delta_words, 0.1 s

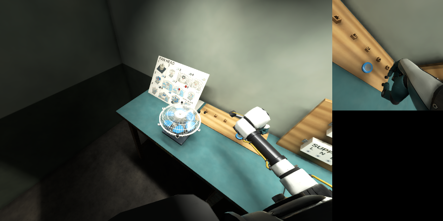R 463 626 403, 15 96 -26, 68 9 72, 9, tips 17 30 106, 17 64 108, 6 43 74, -10 40 66, -21 39 59. Base. Head -15 46. Camera 708, 0 72 69, 100 0 0

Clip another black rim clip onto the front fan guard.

R right 53 down 27 near 6 tipaway 4 cw 19 tipright 2 open 1t500499500i500500500m500500500r500500500l500500500 B500500500 E500500
